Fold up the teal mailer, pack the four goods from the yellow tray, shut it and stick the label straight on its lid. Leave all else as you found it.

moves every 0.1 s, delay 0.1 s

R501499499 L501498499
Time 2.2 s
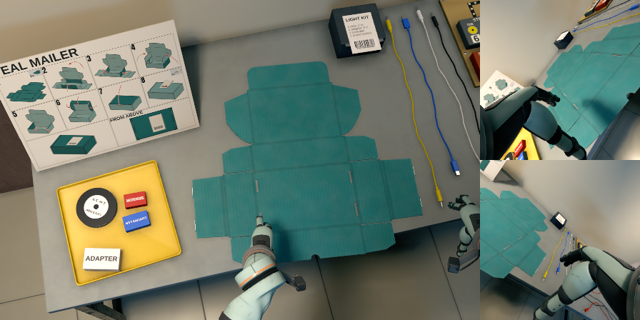C569 R608777319500600500500500600081t513490603i518589604m503590605e679710305 L512801315500600500500500400081t513510603i518411604m503411605e483771225

B502503502
B506512507
B512524514
B518534521
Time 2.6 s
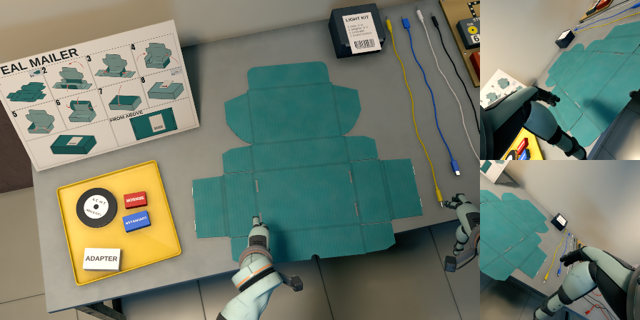C569 R605776320500600500499500600081t513490603i518589604m503590605e675710307 L508800315499600500501500400081t513510603i518411604m503411605e480771225

B522543527
R495499501 B525550531
B527554533
B528555534
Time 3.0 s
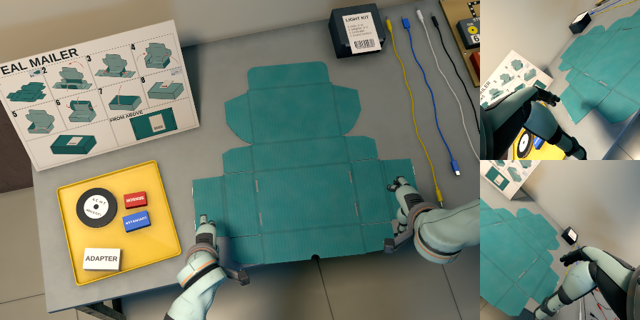C569 R574777330500600500490500600081t513490603i518589604m503590605e650710320 L479801316500600500510500400081t513510603i518411604m503411605e462771224

B527553533
B524548530
B521541525
B517532520
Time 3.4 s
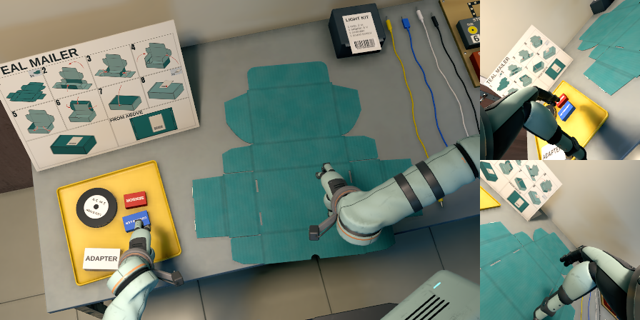C569 R540777337501600500481500598081t513490603i518589604m503590605e616709335 L447801314501600500519500402081t513510603i518411604m503411605e439771220

B511522513
B505510506
hold
hold
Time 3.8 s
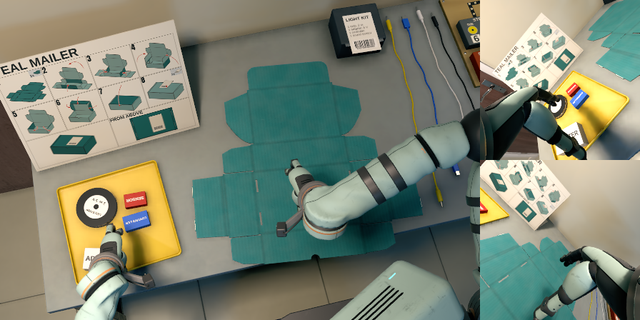C569 R528777338501600500477500597081t513490603i518589604m503590605e602709340 L436801312501600500522500403081t513510603i518411604m503411605e428771218

hold
hold
hold
hold
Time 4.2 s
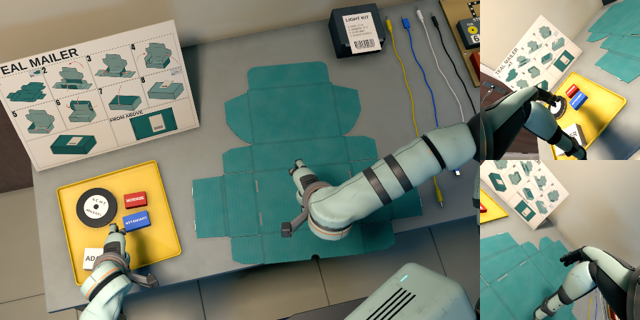C569 R530776338500600500478500597081t513490603i518589604m503590605e601710340 L437801312500600500522500403081t513510603i518411604m503411605e429771218

hold
hold
hold
hold
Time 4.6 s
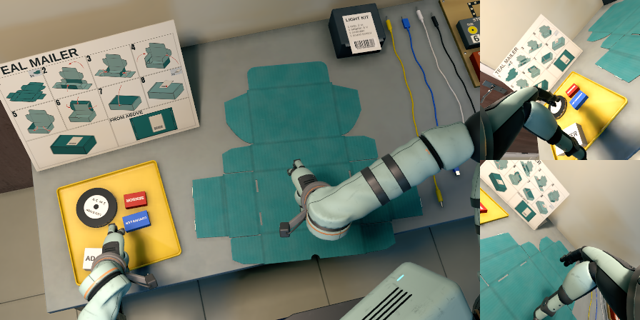C569 R529776338500600500478500597081t513490603i518589604m503590605e601710340 L437800312500600500522500403081t513510603i518411604m503411605e429771218

R500494499e498487495 L500494499e495480498
R501485498e497469487 L501485499e489453496
R502478497501500500500e497460484 L501478498501500500500e489440497
R502477498e497462485 L502476498e492441500
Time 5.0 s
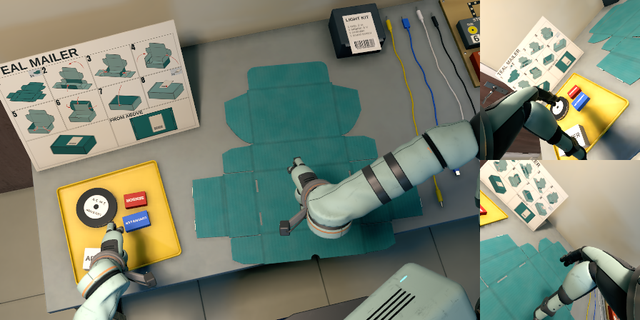C569 R529772338500600500478500597081t513490603i518589604m503590605e601703337 L437797312500600500522500403081t513510603i518411604m503411605e426761217

R502479499e496467487 L502479499500500500500e494446503
R501487501e496475490 L501486500e496455505
R501496502499500500500e496486494 L500495500e496470505
Re497496497
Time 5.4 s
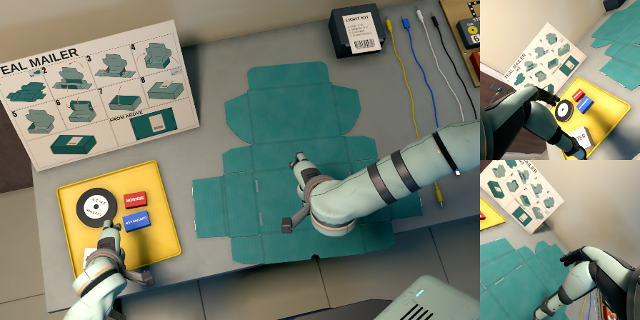C569 R529765338500600501477500597081t513490603i518589604m503590605e599688331 L437789312500600500522500403081t513510603i518411604m503411605e424737218

hold
R501498499 L502498500500500500500
L502497499
Lt501500500i500499500
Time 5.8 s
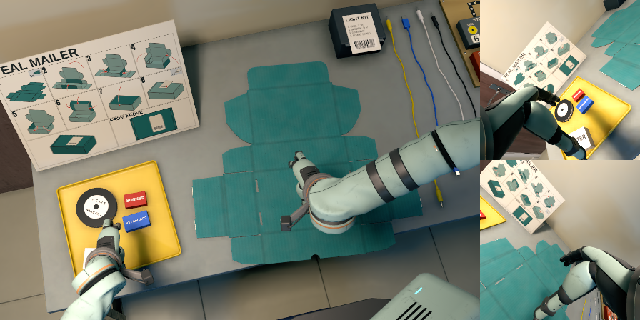C569 R529766338501600500477500597081t513490603i518589604m503590605e599687331 L437790312500600500523500403081t513510603i518411604m503411605e423734218

Lt517490502i501494498m500496500
Lt542465496i502486493m500488497
Lt550439481i504474483m500473491
Lt531424465i504476482m500468484
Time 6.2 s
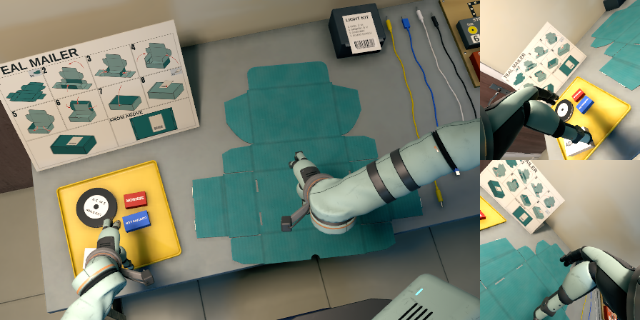C569 R529766338501600500477500597081t513490603i518589604m503590605e599687331 L437790312500600500523500403078t540494604i519402600m503403604e423734218

Lt499431462m500474484
Li501493493m500489491
Li500496496m500494494
Lt490493497i500497496
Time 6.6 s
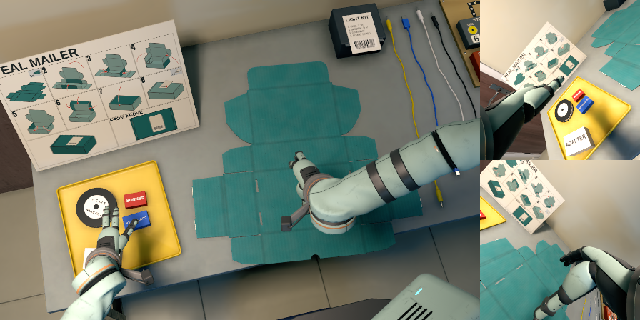C569 R529766338501600500477500597081t513490603i518589604m503590605e599687331 L437790312500600500523500403028t555418565i522382584m503374589e423734218

Lt493497499
L500499499i500500499
L497500501501499500500t498499500i500501500e501512500
L494503503502498500500t500499499i500501500e502524499
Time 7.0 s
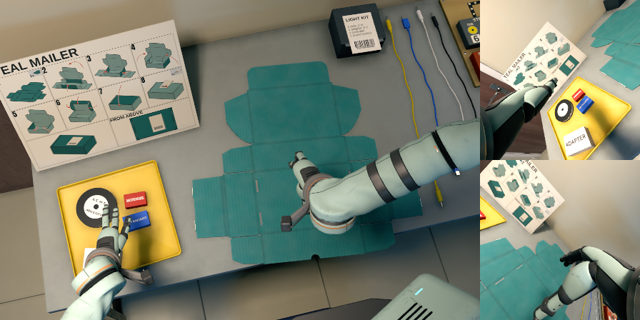C569 R529765338501600500477500597081t513490603i518589604m503590605e599687331 L436790312500600500523500403024t547414563i522382584m503372586e423734218

L493506505502498500500i500497497e504535500
L493511507502498500500e507545502
L495515510502497499500e513556507
L502521513501498498500i500500499e519563514
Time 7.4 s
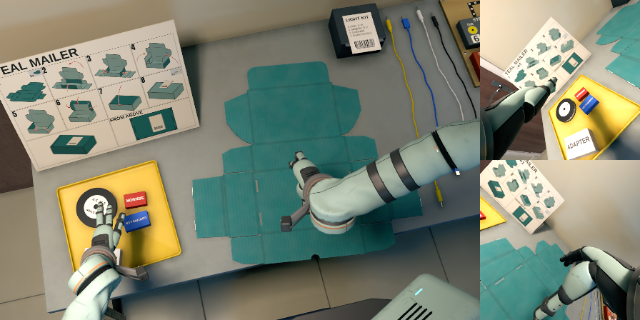C569 R529766338501600500477500597081t513490603i518589604m503590605e599687331 L433794315501600503526503403024t547413562i522381583m503372586e425749218

L511525518500500497500i500500499e525564522
L521528522498503496500e533564530
L533529526497505494500i500501500e541560538
L545527529497508494500i501497496e547553543
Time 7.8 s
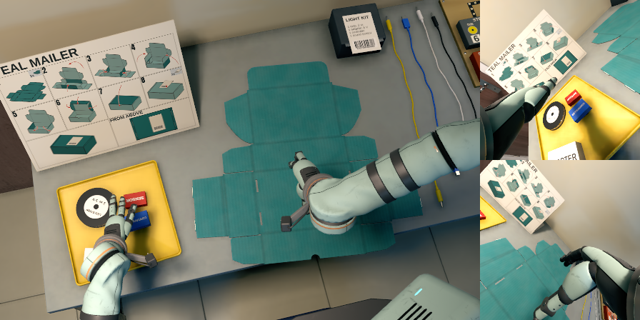C569 R529765338501600500477500597081t513490603i518589604m503590605e599687331 L439807324508600501524499403023t547413562i522382585m503371586e436777227

L554522531497511494500e551544546
L561516531497513494500e553534547
L563509528497514495500e552524544
L561503524498514496500i500501500e548516539
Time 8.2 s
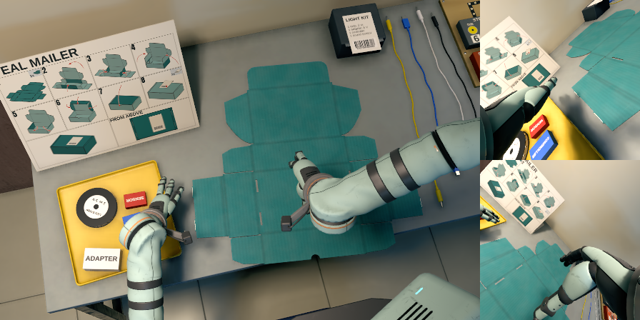C569 R529766338501600500477500597081t513490603i518589604m503590605e599686330 L463816338517598493506492401023t547413562i522382584m503371586e458796247

L554499519498513497500i500498497e542509532
L544496514499511498500e533504525
L531495509500508499500e523501516
L517497503500504499500e512500508
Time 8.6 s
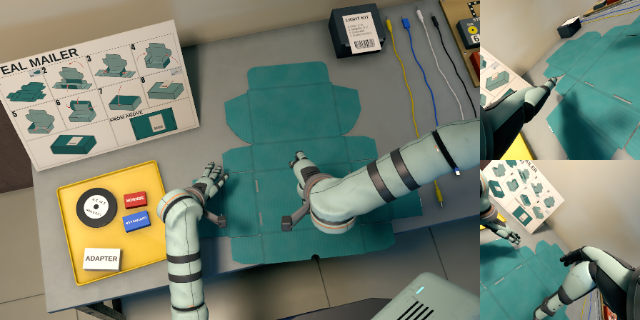C569 R529766338501600500477500597081t513490603i518589604m503590605e599687330 L485816346519597487488490401023t547413562i522382585m503371586e476801261

L506498500
hold
hold
hold
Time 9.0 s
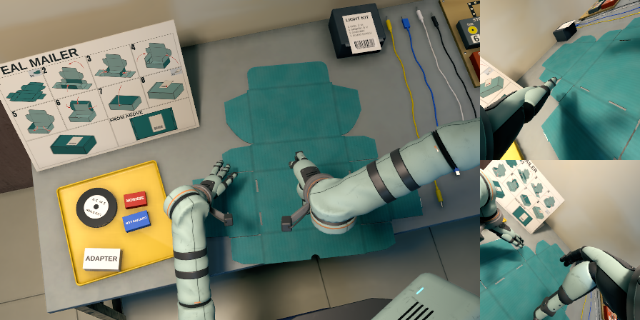C569 R529765338501600500477500597081t513490603i518589604m503590605e599686330 L488816346519597487485490402023t547413562i522382585m503371586e480801263

hold
hold
L501497499
L501496498
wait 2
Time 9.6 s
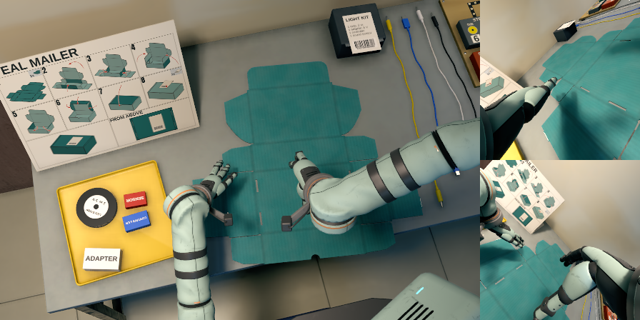C569 R529765338501600500477500597081t513490603i518589604m503590605e599687330 L488816346519597487486490402023t547413562i522382585m503371586e479801263

hold
R500500498499501501500
R498503496496502503500
R495508493491505506500e501511506
R490513489486508509500e501516509
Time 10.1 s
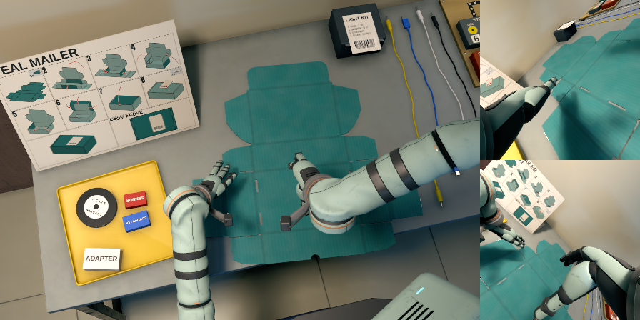C569 R529766337499600497479502598081t513490603i518589604m503590605e599688331 L488816346519597487486490402023t547413562i522382585m503371586e479801263

R485518485480512512500e502524513
R481520481473516515500e503531515
R477520478467521518500e505539516
R472517476462527520500e507546516
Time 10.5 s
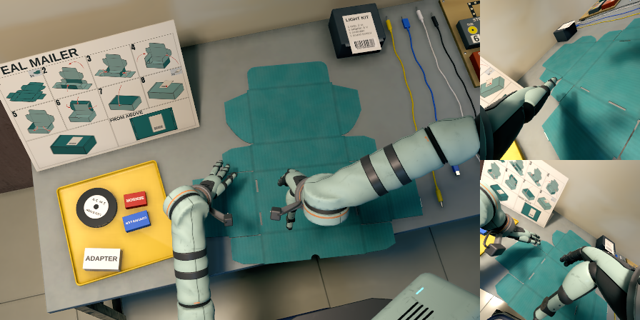C569 R521774330479593470494530595081t513490603i518589604m503590605e599697336 L488816346519597487486490402023t547413562i522382585m503371586e479801263

R468512474455532521500e510554515
R464501473447535522500e510558511
R462487474439537522500e513565507 L501499499
R462467480431538523500e514571501
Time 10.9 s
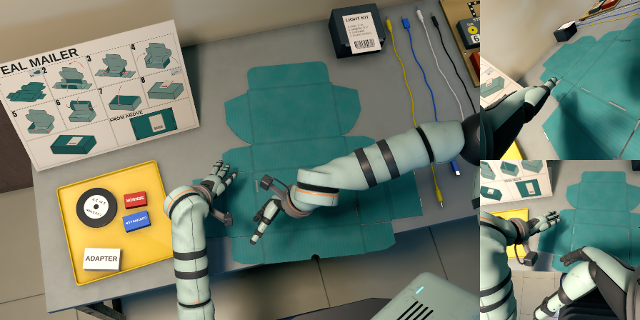C569 R505778318434547441513584552081t513490603i518589604m503590605e602719342 L488816346519597487486490402023t547413562i522382585m503371586e479801263

R467447493425538524500e516572495
R479434513420536524500e518571488
R496432539418533525500e519571480
R515442564417531525500e519570473
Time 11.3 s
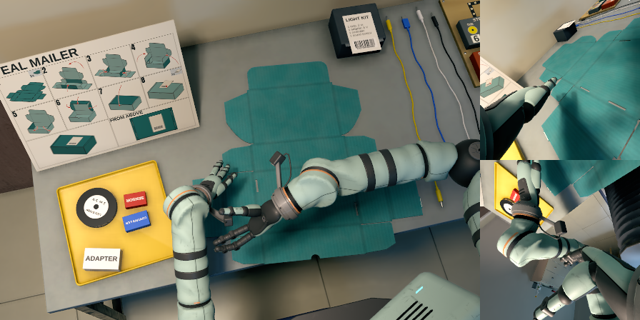C569 R490755317406469485482582446081t513490603i518589604m503590605e608748341 L488816346519597487486490402023t547413562i522382585m503371586e479802263

R534464584415530524500
R553494596414529524500
R569524595415527524500
R580551584418525524500e518555447
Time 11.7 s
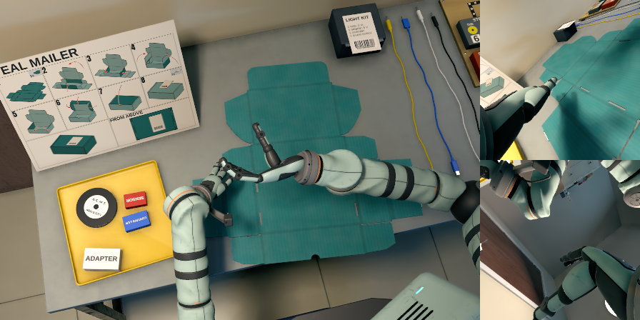C569 R503740355432479570437469429081t513490603i518589604m503590605e617775328 L488816346519597487486490402023t547413562i522382585m503371586e479801263

R587571564421524525500
R589583541425523525500
R586584519430522525500e513531446
R579576501437521523500e509524451
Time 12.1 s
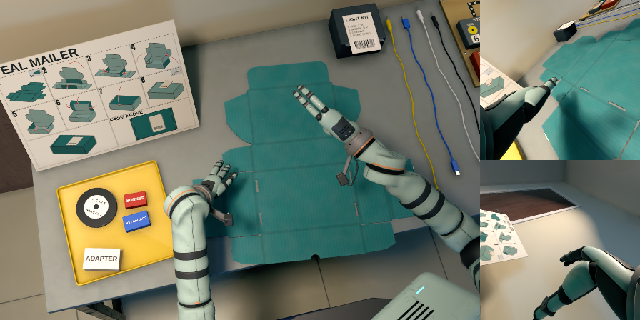C569 R540772384452554569452418531081t513490603i518589604m503590605e627794306 L488816346519597487486490402023t547413562i522382585m503371586e479801263

R568561488445520520500
R556545481453517516500
R544532479462514512500e506506480
R536522479469512509500e503504485
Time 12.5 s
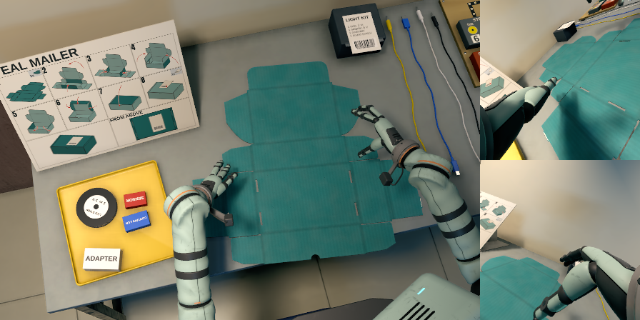C569 R570801380444579523490466593081t513490603i518589604m503590605e633801289 L488816346519597487486490402023t547413562i522382585m503371586e479801263

R528514481475510507500e503502490
R523509484480508505500e503501493
R518506487485506503500e503501496
R513503490490505501500e502500497
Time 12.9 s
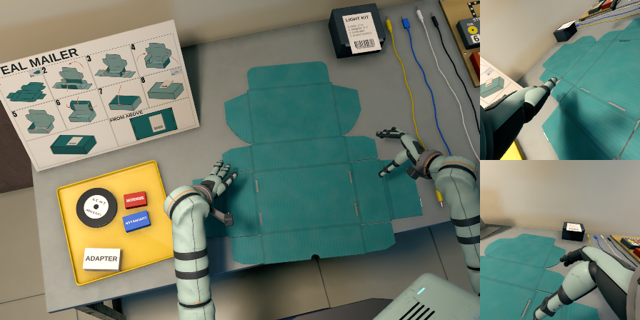C569 R583809371436577501508505600081t513490603i518589604m503590605e634803283 L488816346519597487486490402023t547413562i522382585m503371586e479801263

R507501493494503500500e501500499
R503499497
R501499499499500500500
hold
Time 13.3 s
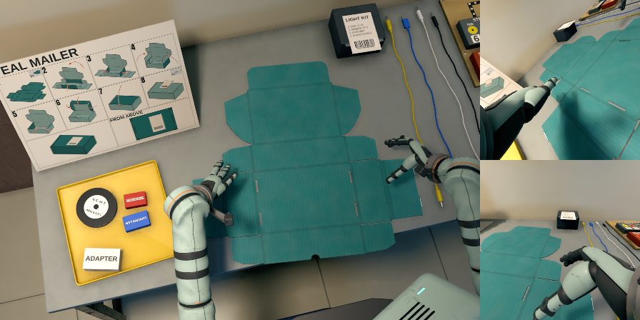C569 R587810368435576496512515598081t513490603i518589604m503590605e635803282 L488816346519597487486490402023t547413562i522382585m503371586e479801263

hold
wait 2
R499497498
hold
hold
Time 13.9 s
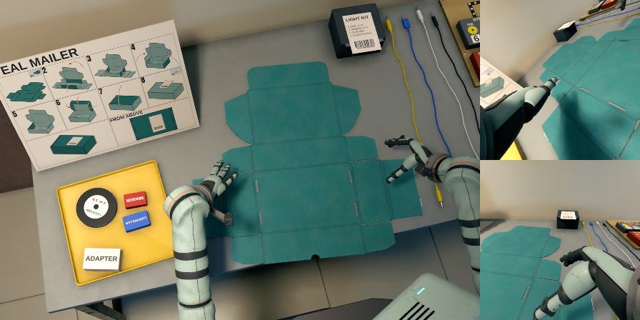C569 R587810368435576496512516598081t513490603i518589604m503590605e635803282 L488816346519597487486490402023t547413562i522382585m503371586e479801263

R501515499 L500515500e491500494
R502531500 L498531501e489501489
R503535504 L495535502
R505532506 L493533504
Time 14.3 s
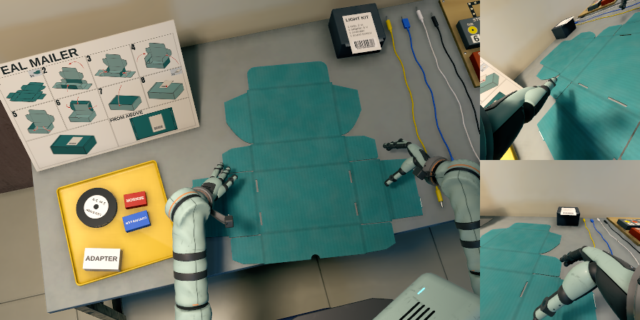C569 R587817368435576496512516598081t513490603i518589604m503590605e634804279 L488823347519597487486489402023t547413562i522382585m503371586e477802261

R504524504 L496525503
R502515501 L499515500
R501512498 L500511499
R499514499 L500513500i500498497
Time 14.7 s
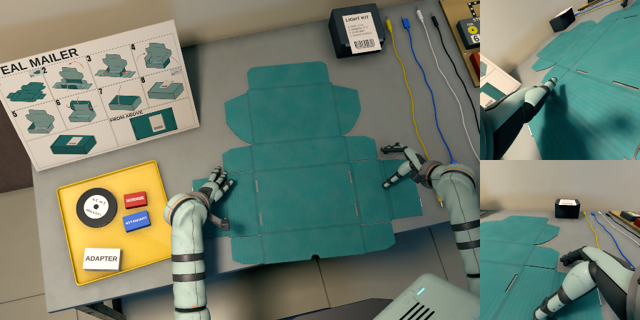C569 R589827370435576496512515598081t513490603i518589604m506589605e633804278 L486834348519597488486491401024t547413562i522382584m504370584e477802259

R498513500m494500501 L500511501i500498497
R498512501
Rm491498503 Li499502502m498504505
Rm490498503 Lm497506508
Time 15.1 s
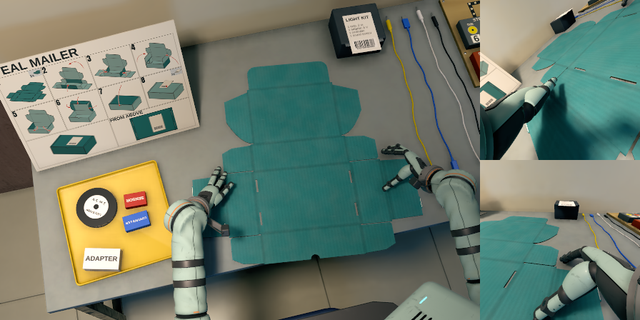C569 R589829369435576500513511599081t513490603i519589604m510591603e633804277 L485835347520598491486494401027t547413562i523379581m505367580e477802258

R497509501m489499503 L501505502i499500499m497507509
R493503496m488499503 L503499497i499500499m497508510
R489497490m488498503 L505493491495501500500i499500498m496507508
R493497484495496500500m489495503 L502494482497506500500i499500498m498508509
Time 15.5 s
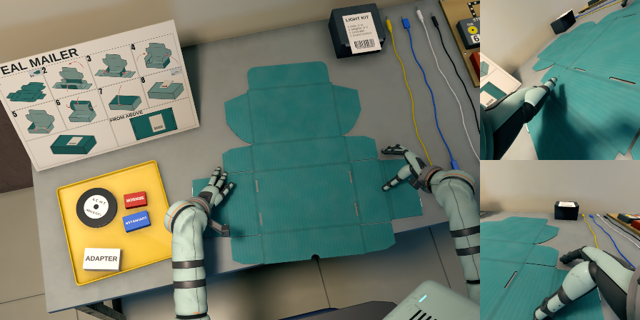C569 R588828369435576500513511599081t513490603i518589604m508593604e633805276 L486835347519598491486494401027t547413562i522379581m504367581e477803257

R500500480496492501500m491491502 L497499473499510500500i500500499m499508508
R504501478497490501500m493488502 L495501468501512500500m500508509
R506502477497490500500m494486502 L495501468502513499500i501500499m501508509e492501476
R506502478496490500500m495486502e512496493 L495502470501513499500i501500499m501508508
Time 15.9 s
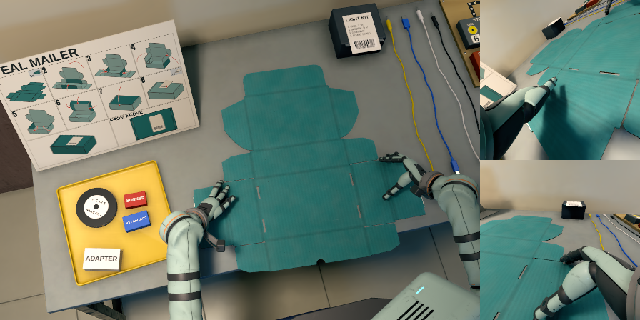C569 R588827362435576493504512599081t513490603i518589604m502596605e636804272 L485834337518598490474495404024t547413562i522382584m501370584e474804248

R506502480496490500500m496487502 L495503471501512499500m502507507
R506503480497491500500m497488502 L495503472501512498500i500499499
R505503480497491500500 L496503472502513498500i500497496m502507507
R505502479497490500500 L496503471502513499500i500496495m502507507
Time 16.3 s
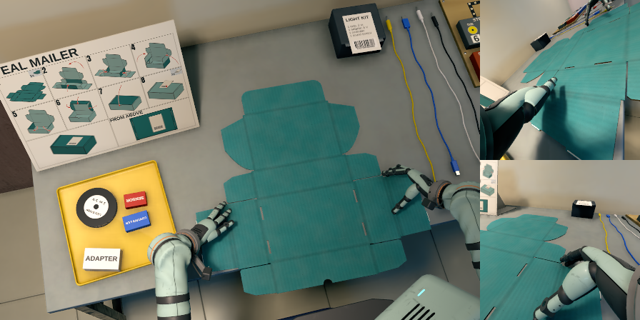C569 R591827353437576484490513599081t513490603i518589604m501590605e642802268 L483835325519598491457500410023t547413562i523383586m502371586e471804238

R505502480497491500500m497490501 L497503473501512499500
R503502487497494500500 L498502483m502506507
R501501494m498492501 L499500493499503500500i500498497m503506507
R501495499m498494501 L499493499e497499503
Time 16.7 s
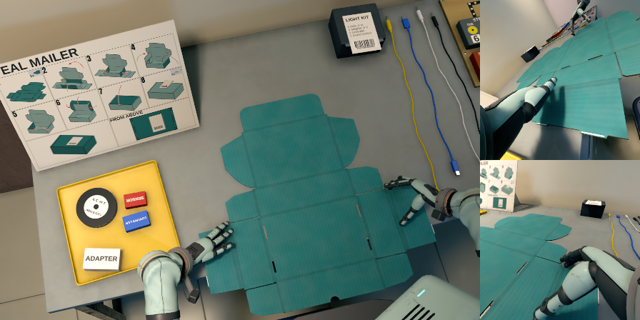C569 R592827346440576476479513597081t513490603i518589604m502587605e647800265 L482836315519598493444505417024t547413562i522381584m503371586e468802230

R499491498498500500500 L497487503e494498507
R485494484502500506500m500500501 L494491516503504499500m501504504e494498517
R471501468505500511500m503506499 L491499529509508498500m499499499e498500527
R466505461506501513500m503507499 L489504534512509498500m499495494e500500531
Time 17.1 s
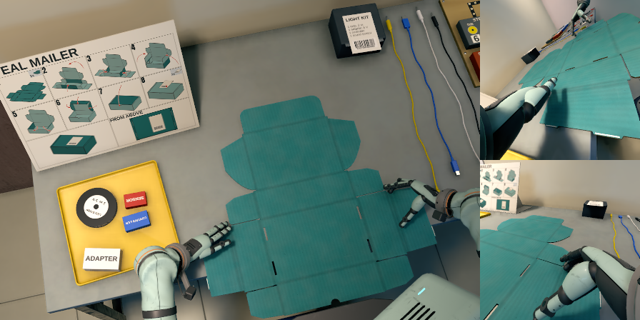C569 R590825344437574476478513597081t513489603i518589604m500582606e646801263 L480833319520598493441506419021t547413562i522382584m505377592e466802233

R465507460507501514500m503506499 L489505535512509499500m499494494e501498533
R465507460507500515500e481496455 L489504536512509499500m499496495e501496535
R467507463506500514500e495492465 L490503537512509499500e501494537
R481510478504500508500e505494484 L491503538512509499500m500498498
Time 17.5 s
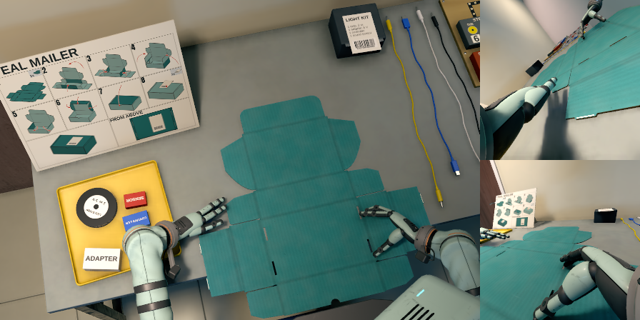C569 R574828327423561483477498597081t513489603i518589604m503589606e635802242 L475836335523597508431522431024t547413562i522382584m504371586e466801248

R495513492501500503500e506497498 L492502535511508499500m500499498
R500510498m498499500e504500502 L495501521507504500500m500498497
R499507499
Rt494501500m493497501 L500499500500500500500
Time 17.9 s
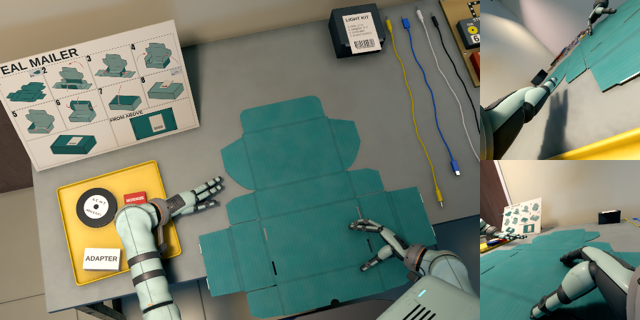C569 R569830321418555487479492597081t518489603i518589604m509592604e637800237 L472837349526595519424533443023t547413562i522382584m504373588e466797263

Rt492501500m492496501
Rt491501500
Rt490501500m491495502
Rt490501500m491494502
Rt489501499m491493502 L500500501
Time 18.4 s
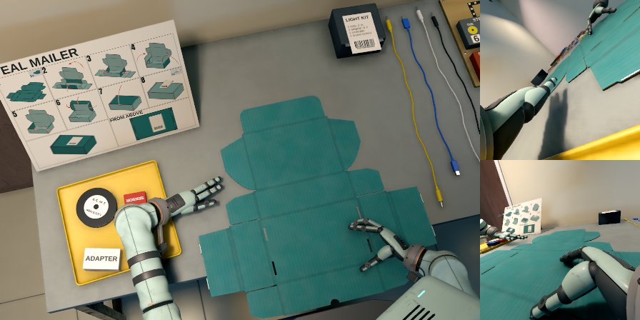C569 R569830321418555487479491597081t517489603i518589604m508592604e637800237 L472837349526595519424533443023t547413562i522382584m504373589e466797263

Rt488501499m490493502 L499500502
Rm490492502
Rt487502499m491492502
Rm491491502
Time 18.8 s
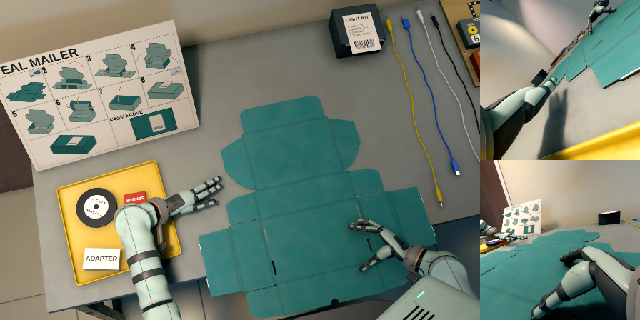C569 R569830321417555488479491597081t516489603i518589604m507592604e636800237 L471837349526595519424533443023t547413562i522382584m504373589e466797264

Rt487502499
Rt486503499m490490503
R501508500500499499500
R501509499504499500500t486503499m490489503
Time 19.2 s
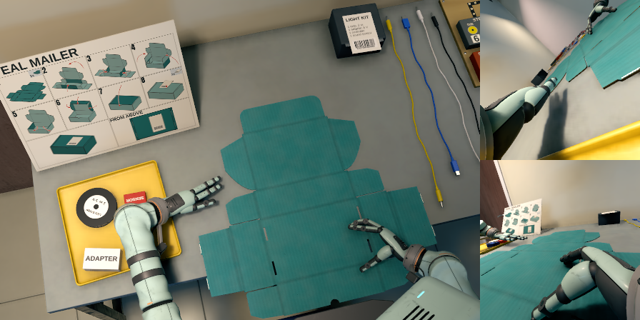C569 R569830321417555488479490597081t515488603i518589604m506592605e636800237 L471837349526595519424533443023t547413562i522382584m504373589e466797263

R501509499507499500500t485504499m490489502
R500510499509499500500m489489501
R500510499509499501500t484505499m489488501 L506501504
R501510500509499501500 L515506511
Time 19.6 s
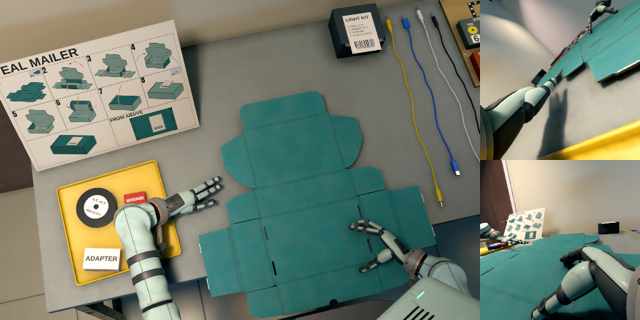C569 R569830321416554496480476595081t515488603i518589604m505591605e636800235 L472837349526595519424533443023t547413562i522382584m504373589e466797263

R501510501506499500500t485505500e498500501 L522507516
Rt486505500m490487501e501500503 L525504518
R501509502499499499500t487505500 L525502517
Rm489486501 L525501517
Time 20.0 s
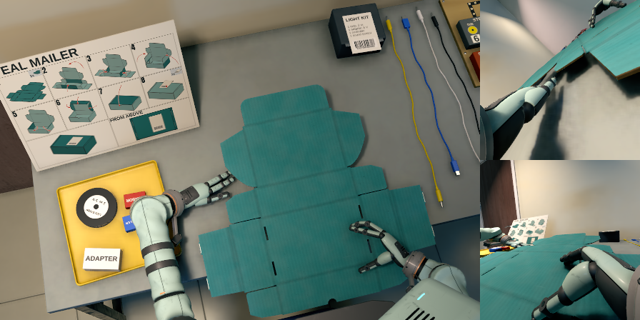C569 R569831320415552500480467592081t515488603i518589604m504591605e635799234 L481840356526595519424533443023t547413562i522382584m504373589e471796268

Rt486505500 L525500518
Rt486506500 L526499519
R500508502494500498500t485506500m490485501e509500507 L523495518500502500500e504494515
R500507502488500496500e520499513 L517488517500505500500m500498497e497490516
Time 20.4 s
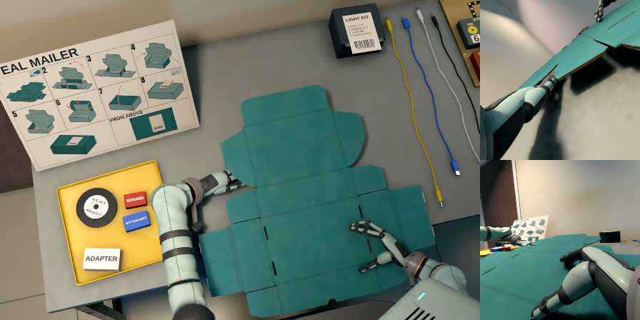C569 R569831320415552499480468592081t515488603i518589604m504592605e635800234 L492840363527595519424533444023t547413562i522382584m504373589e476795274

R500507503484499495500t485506500 L511479516500506500500e496488517
R500506503482499495500t485505499m490483502 L507468513500507500500
R500507502484499496500m490482502 L506462507500508501500
Rm490481503 L508462499499509502500
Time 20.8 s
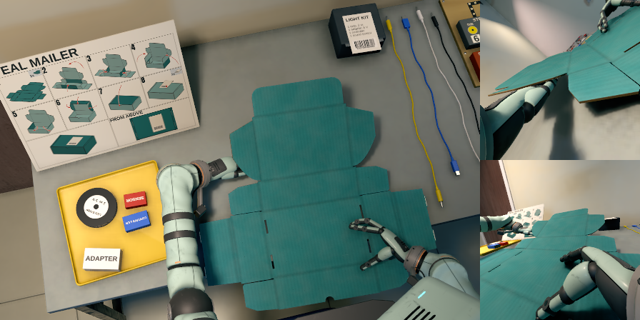C569 R569829321417554490479486597081t509492604i518589604m504593604e642799239 L497829369528595517419533452023t547413563i522382584m504374589e474790281

Rt491503499m489481502 L509464491499508502500
Rt492504500m489481502 L509468484498506501500
R500511498t493504500m489481502 L510472477498505501500
Rt495504500 L509477472498504502500
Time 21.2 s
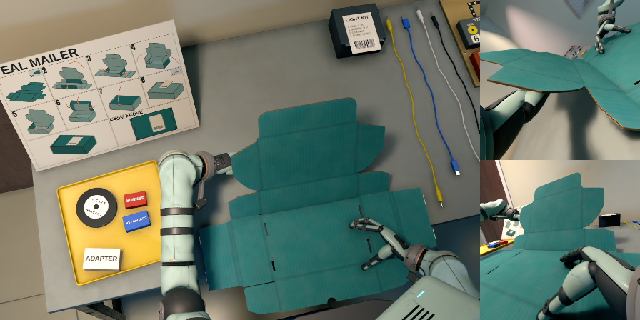C569 R569829322417554488479489597081t508489603i518589604m505591604e643799240 L500815363526596512413529460022t545413563i522382584m504374589e471789281

Rt496504500m489481502 L508484468498502502500t502500498
Rm489480502 L508490465499501502500t503500498
Rt496505501 L508496464499501502500e494511473
Rt494505501 L507500466498501502500e497510474
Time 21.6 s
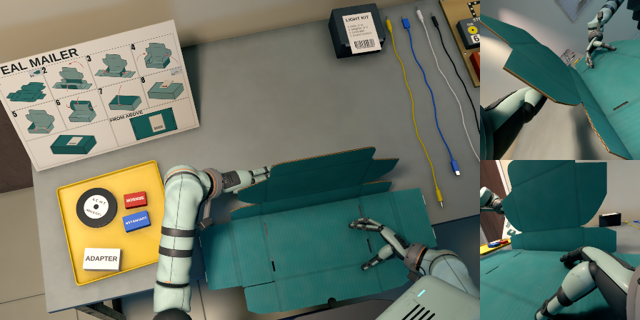C569 R569829322417554488478489597081t510489603i518589604m504591605e643799240 L504809349523597511411525462021t545412562i522382584m504374589e465793271

Rt495505501 L507507470498500502500t504501500e499510476
Rm490479501 L506518474499500502500e503511475
L505526478499501503500e507511476
L504530482498501503500t504502501e510510479
